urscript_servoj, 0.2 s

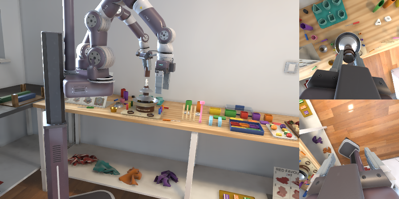R joints 46 -7 38 104 0 46 0, 277 -409 1136, 0 0 -100, -71 -70 0, 94. L joints 8 25 6 102 -7 33 16, 512 265 1137, 24 10 -97, 33 -94 -1, 35. Torso joints 823. Base. Camera -193 -1256 1337, 42 87 -25, 90 -42 6
servoj([0.7969, -0.1280, 0.6579, 1.8108, 0.0050, 0.8036, -0.0045]) # right
rq_move(0) # right
servoj([0.1381, 0.4290, 0.1072, 1.7733, -0.1136, 0.5763, 0.2825]) # left
rq_move(160) # left
set_torso([0.823])
set_base([0.000, 0.000, 0.0000])

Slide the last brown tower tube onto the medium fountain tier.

servoj([0.7962, -0.1274, 0.6579, 1.8101, 0.0048, 0.8038, -0.0036]) # right
servoj([0.1400, 0.4340, 0.1074, 1.7698, -0.1069, 0.5778, 0.2761]) # left
rq_move(171) # left
set_base([0.000, 0.000, 0.0001])
